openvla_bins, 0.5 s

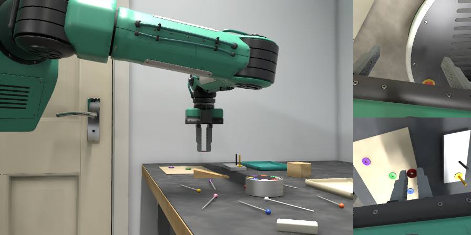R 84 93 1113, 0 100 -2, 99 1 11, 17. L -608 599 967, 6 100 4, 60 0 -80, 110. Camera 979, 0 -100 3

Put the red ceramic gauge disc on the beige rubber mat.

114 161 127 128 128 128 25 128 128 128 128 128 128 255
